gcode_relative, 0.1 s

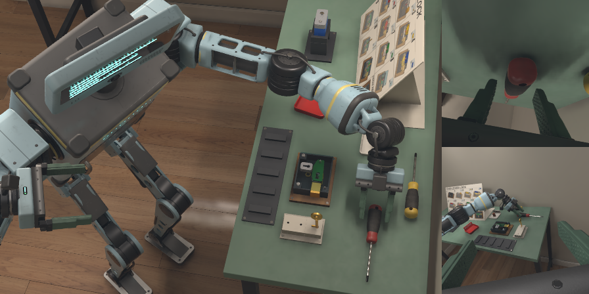R 403 -263 1255, 54 79 -29, 82 -57 -1, 110. L 762 257 876, 33 -56 -76, 87 50 1, 50. Base. Camera 1153 -528 2355, -45 38 -81, 73 68 -9

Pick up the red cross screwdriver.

T2 G91 G1 X0.2 Y0.0 Z-4.5 A0.2 B0.1 C0.0 S50.0
